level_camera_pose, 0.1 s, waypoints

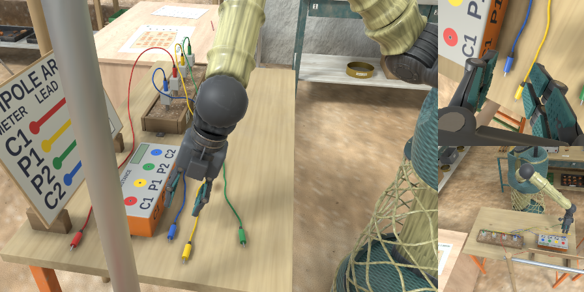R -65 511 566, -31 95 4, 94 31 -12, 45. Camera 606, 0 56 83, 100 0 0
R484628391469595504594531488045

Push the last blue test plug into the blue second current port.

R483631392469595503594531487020
